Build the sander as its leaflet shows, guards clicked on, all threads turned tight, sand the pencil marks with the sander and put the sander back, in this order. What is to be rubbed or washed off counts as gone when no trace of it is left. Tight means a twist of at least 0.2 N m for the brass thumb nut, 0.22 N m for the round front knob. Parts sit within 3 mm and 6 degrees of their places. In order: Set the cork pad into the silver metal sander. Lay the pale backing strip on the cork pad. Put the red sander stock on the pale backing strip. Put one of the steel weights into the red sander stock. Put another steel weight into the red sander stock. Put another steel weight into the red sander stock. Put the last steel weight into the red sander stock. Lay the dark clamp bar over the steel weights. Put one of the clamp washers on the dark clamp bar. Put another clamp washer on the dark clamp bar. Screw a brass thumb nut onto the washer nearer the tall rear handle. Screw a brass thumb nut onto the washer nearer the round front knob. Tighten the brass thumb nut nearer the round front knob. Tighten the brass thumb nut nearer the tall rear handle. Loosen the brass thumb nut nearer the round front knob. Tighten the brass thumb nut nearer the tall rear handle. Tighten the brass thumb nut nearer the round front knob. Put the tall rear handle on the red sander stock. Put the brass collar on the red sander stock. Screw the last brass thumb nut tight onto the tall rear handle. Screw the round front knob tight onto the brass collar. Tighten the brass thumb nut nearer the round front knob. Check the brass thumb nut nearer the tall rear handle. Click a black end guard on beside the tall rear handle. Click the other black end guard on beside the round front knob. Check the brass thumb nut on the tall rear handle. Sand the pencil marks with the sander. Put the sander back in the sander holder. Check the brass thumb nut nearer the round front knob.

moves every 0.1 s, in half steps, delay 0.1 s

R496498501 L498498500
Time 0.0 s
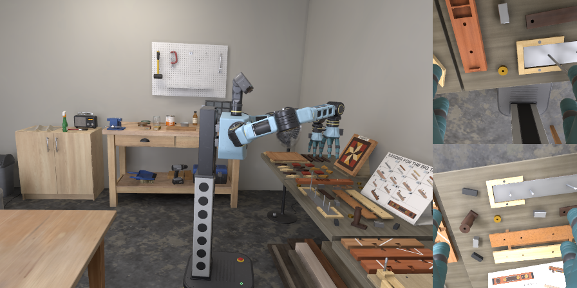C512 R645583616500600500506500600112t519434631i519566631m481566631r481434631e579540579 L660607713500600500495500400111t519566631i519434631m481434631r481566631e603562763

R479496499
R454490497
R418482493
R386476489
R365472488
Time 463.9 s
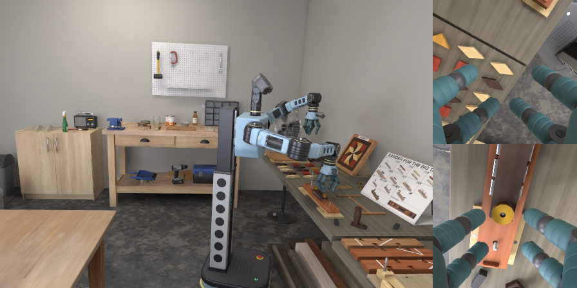C512 R656637633500600500594500533034t519475631i519525631m481525631r481475631e597574585 L658578735500600499417500445048t519532631i519468631m481487631r481513631e623548799

hold
hold
R498498499
hold
hold
R500520500
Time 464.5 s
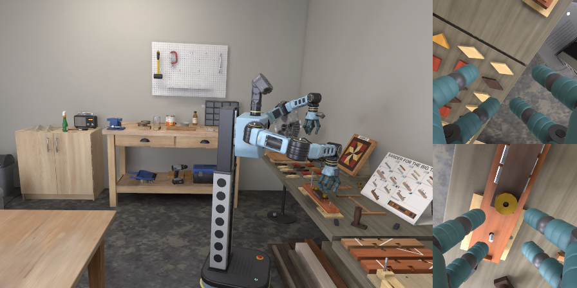C512 R656637632500600500592500540034t519475631i519525631m481525631r481475631e596574584 L658578735500600499417500445048t519532631i519468631m481487631r481512631e623548799

R500540500500498498500
R500552500
R500550500
R498532500
R498518500
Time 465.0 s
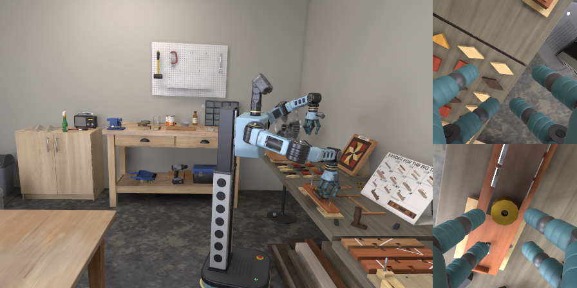C512 R656645632500600500591500541034t519475631i519525631m481525631r481475631e597577585 L658578735500600499417500445048t519532631i519468631m481487631r481512631e623548799

hold
hold
hold
Rt500505500i500495500m500495500r500504500
hold
Rt500505500i500495500r500504500
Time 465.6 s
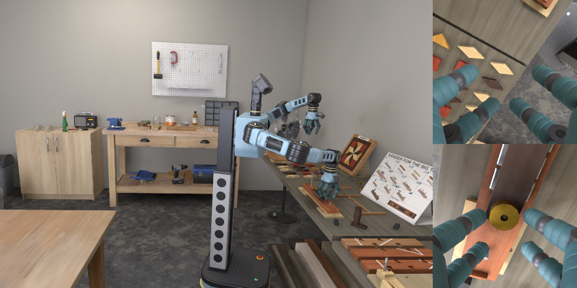C512 R656646632500600500591500541028t519478631i519522631m481522631r481477631e597577585 L658578735500600499417500445048t519532631i519468631m481487631r481513631e623548799

Rt500505500i500495500m500496500r500504500
Rt500505500i500495500m500496500r500504500
Rt500499500i500495500m500496500r500504500
Rt500499500i500500499m500496500r500504500
Ri500500499m500496500r500504500
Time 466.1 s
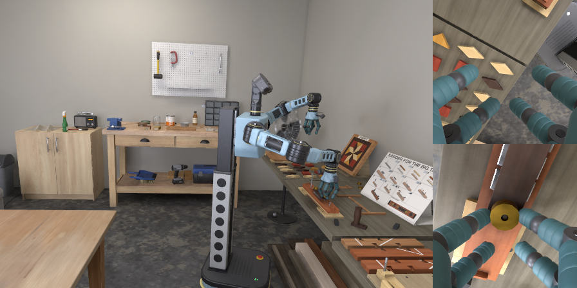C512 R656646632501600500591500541023t519480631i519519632m481517631r481483631e597577585 L658578735500600499417500445048t519532631i519468631m481487631r481513631e623548799

Rm500496500r500504500
Rm500496500r500504500
Rm500496500r500504500
Ri500501500m500496500r500504500
Rm500496500r500499500
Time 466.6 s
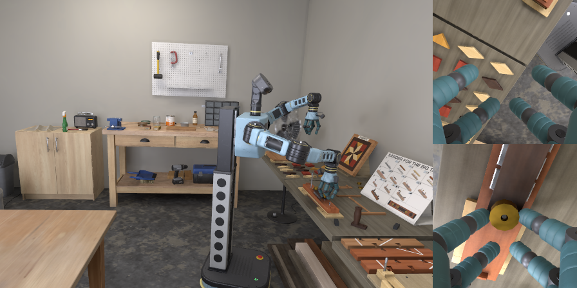C512 R656646632500600500591500541024t519479631i519520631m481511631r481488631e597577585 L658578735500600499417500445048t519532631i519468631m481487631r481513631e623548799

Rm500496500
Rm500496500
Rt500501500m500501500r500499500
Rt500512496i500484495m500486493r500516494
Rt500522490i500469485m500472482r500531483
Rt500529484i500460475m500464471r500538472
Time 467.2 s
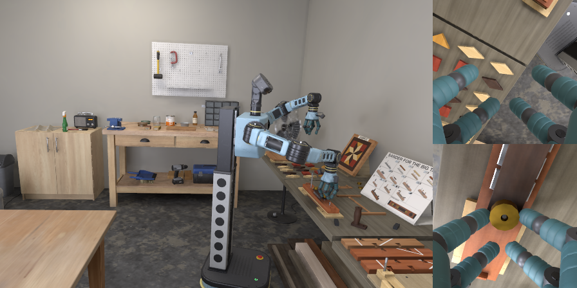C512 R656646632500600500591500541020t519482631i519518630m481504629r481492629e597577585 L658578735500600499417500445048t519532631i519468631m481487631r481512631e623548799

Rt500527486m500468474r500533475
Rt500527486i500461475m500468474r500533474
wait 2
R498498500500506500500
R498498499500514500500
R496498499500520500500
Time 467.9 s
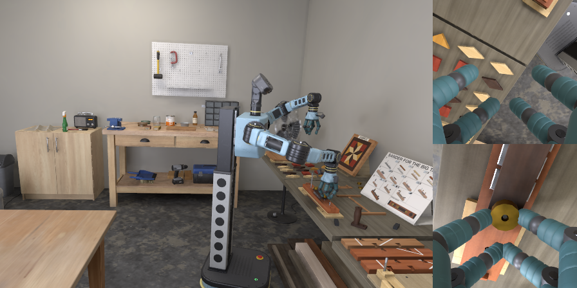C512 R656646632501600500592500538018t519483630i519517630m481503628r481493629e597578585 L658578735500600499417500445048t519532631i519468631m481487631r481513631e623548799

R496498499500526500500
R494498499500530500500
R494498499500532500500
R494498499500536500500e500492498
R494498499500538500500
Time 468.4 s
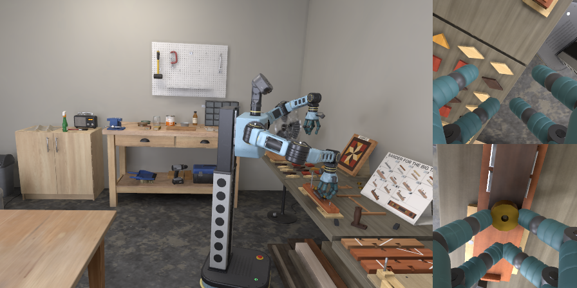C512 R655646631501600500598499520018t518483630i519517630m481503628r481493629e596578585 L658578735500600499417500445048t519532631i519468631m481487631r481512631e623548799

R494498499500534500500
R494498499500526500500
R496498499500520500500
R496498499500518502500
R496498499500516502500
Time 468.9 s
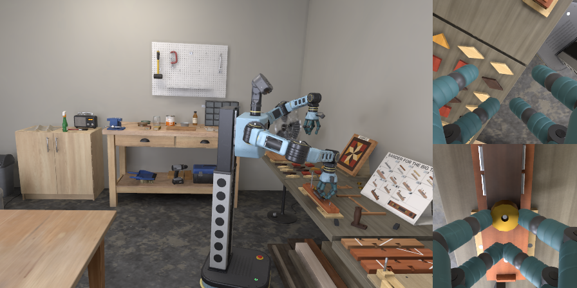C512 R655646631500600499600500503018t518483630i519517630m481503628r481493629e596577584 L658578735500600499417500445048t519532631i519468631m481487631r481512631e623548799

R496498501500516500500
R496498501500516500500
R496498501502516500500
R496498499502516500500
R496498499500516500500
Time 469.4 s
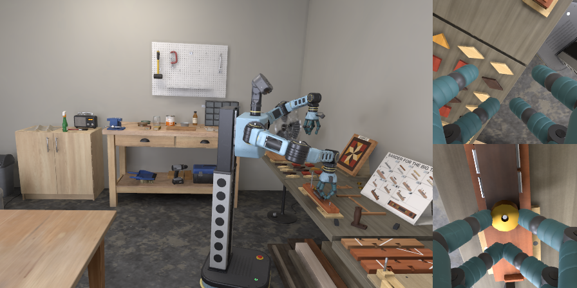C512 R654646631500600500600500492018t518483630i519517630m481503628r481493629e595577584 L658578735500600499417500445048t519532631i519468631m481487631r481513631e623548799

R496498501500516500500
R496498501500516500500
R494498501500524500500
R494498501500530500500
R494498501500530500500
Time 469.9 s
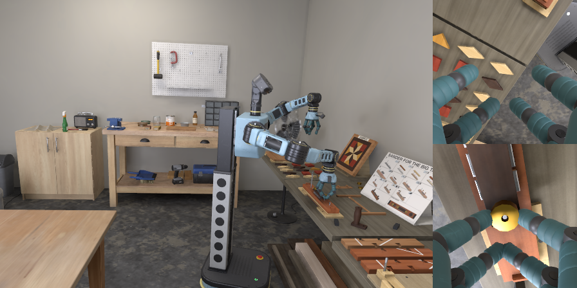C512 R653646631500600500598500480018t518483630i519517630m481503628r481493629e595577584 L658578735500600499417500445048t519532631i519468631m481487631r481512631e623548799

R494498501500526500500
R496498501500520500500
R496498501500518500500
R496498501500516500500
R496498501500516500500
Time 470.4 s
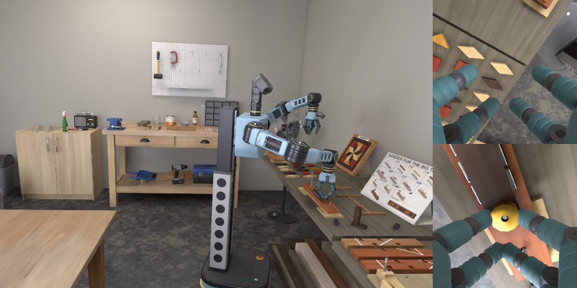C512 R653646632500600499594500466018t518483630i519517630m481503628r481493629e595578583 L658578735500600499417500445048t519532631i519468631m481487631r481513631e623548799

R496498501500516500500t501526487i499461474
R496498501500516500500
R496498501500516500500
R496498501500516500500
R496498501500516500500
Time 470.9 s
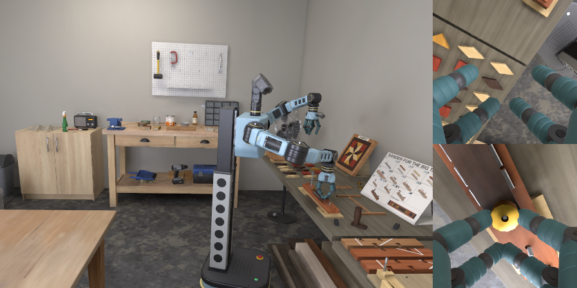C512 R652646632500600499590499457018t518483630i519517630m481503628r481493629e595578583 L658578735500600499417500445048t519532631i519468631m481487631r481512631e623548799

R496498501500516500500
R494498501502524500500
R494498501502532500500
R493498504500540500500
R493498504500542500500i499461474
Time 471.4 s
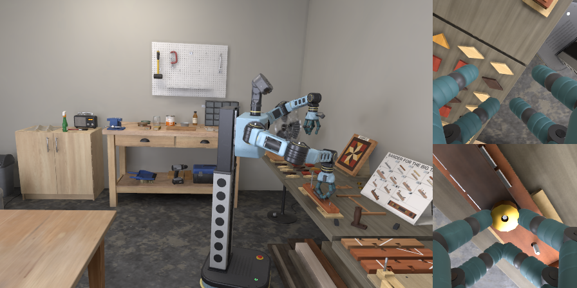C512 R652646632500600500582500443018t518483630i519517630m481503628r481493629e594578583 L658578735500600499417500445048t519532631i519468631m481487631r481512631e623548799

R493498504500544500500i499461474
R493498504500544500500i499461474
R493498506500544500500i499461473
R493498506500542500500i499461473
R495498503500532500500i499461473
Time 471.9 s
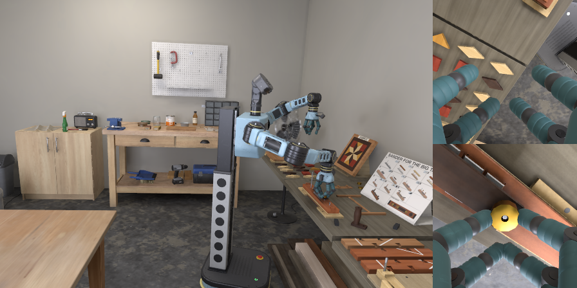C512 R651646633500600499562499422018t518483630i519517630m481503628r481493629e594579583 L658578735500600499417500445048t519532631i519468631m481487631r481513631e623548799

Ri498461473
Ri498461473
R498498500500500500500i498461473
Ri498461473
Ri498461473
